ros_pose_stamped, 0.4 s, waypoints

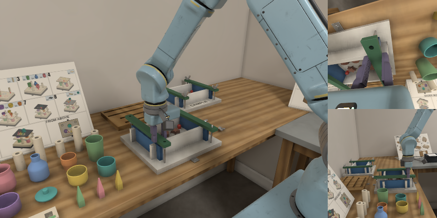R 474 193 899, 2 0 -100, -1 100 0, 25. Camera -42 525 1251, 75 -53 -39, -58 -82 -1
pose: {position: {x: 0.4737, y: 0.1933, z: 0.8986}, orientation: {x: -0.006, y: 1.000, z: -0.001, w: 0.008}}
gripper: {position: 0.0247}

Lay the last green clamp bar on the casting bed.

pose: {position: {x: 0.4738, y: 0.1930, z: 0.8835}, orientation: {x: -0.006, y: 1.000, z: -0.003, w: 0.002}}
gripper: {position: 0.0149}
